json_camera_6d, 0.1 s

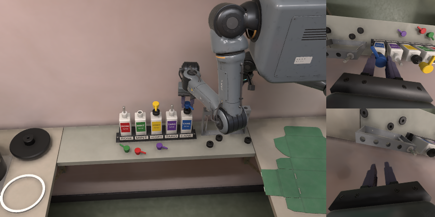R 351 -96 1603, -13 52 84, -89 31 -33, 24. L 116 -20 1570, -1 71 70, -100 -3 2, 31. Base. Camera 1336, 1 -71 -70
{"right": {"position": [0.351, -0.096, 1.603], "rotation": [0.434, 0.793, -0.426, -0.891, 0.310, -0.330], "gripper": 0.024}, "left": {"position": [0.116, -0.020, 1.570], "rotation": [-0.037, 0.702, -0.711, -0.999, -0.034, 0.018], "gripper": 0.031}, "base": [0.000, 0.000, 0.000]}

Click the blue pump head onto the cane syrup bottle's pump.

{"right": {"position": [0.351, -0.096, 1.603], "rotation": [0.434, 0.793, -0.427, -0.891, 0.310, -0.330], "gripper": 0.024}, "left": {"position": [0.121, -0.037, 1.586], "rotation": [-0.175, 0.685, -0.708, -0.984, -0.132, 0.116], "gripper": 0.000}, "base": [0.000, 0.000, 0.000]}
